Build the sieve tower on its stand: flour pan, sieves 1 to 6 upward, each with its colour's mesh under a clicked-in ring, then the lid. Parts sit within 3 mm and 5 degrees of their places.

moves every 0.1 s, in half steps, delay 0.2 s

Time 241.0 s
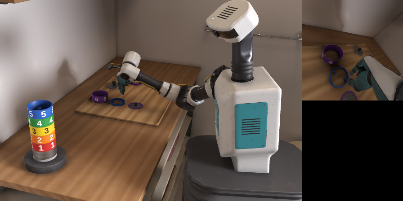C525 R474668637500600500466500594002t515535624i516559625m507544575r490540566l479539560e553654593

R500496498
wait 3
R500520498502506500500
R500542498502510500500
R500546498
R502534498
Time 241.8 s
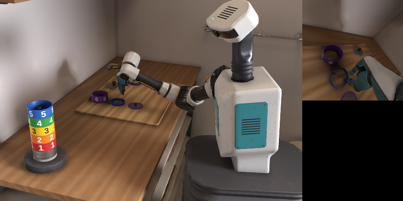C525 R474671637500600500468500595002t515535624i516559625m507544575r490540566l479539560e552657590

R504526498500500500500
R504516498
R506506501
R508500501t500504500i500496500
R508496501
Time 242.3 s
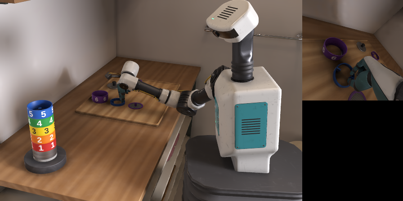C525 R474680637500600500470500595002t515535624i516559625m507544575r490540566l479539560e554659589

Rt500504500i500496500
Rt500504500i500496500
R502494496t500504500i500496500
R502486496t500501499i500498499
R502476498t501505498i501494498m500500498r500500498l500500499
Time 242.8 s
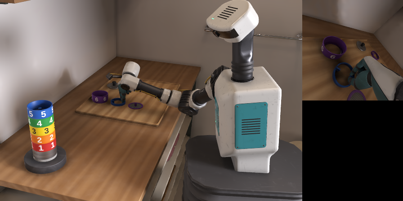C525 R475680638500600500470500595000t515539624i516555626m507544575r490540566l479539560e556659590

R502456498t501509496i502491496m500500497r500500497l501500497
R502442498m500500497
R502440498t501509497i501491497m500500497r500500497l501501497
R499442494i501491497m500500497r500500497l501500497
R485434474500498500500m500500497r500500497
